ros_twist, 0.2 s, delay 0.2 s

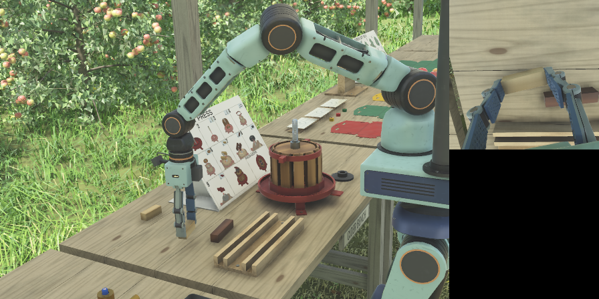R 540 267 866, 1 1 -100, 24 -97 -1, 69. Base. Camera -276 1368 1509, 50 -81 -31, -86 -51 -6

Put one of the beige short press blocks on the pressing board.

twist: {linear: {x: -0.152, y: -0.222, z: 0.134}, angular: {x: -0.01, y: -0.01, z: -0.16}}
gripper: {position: 0.059}
cmd_vel: {linear: {x: 0.000, y: 0.000}, angular: {z: 0.00}}
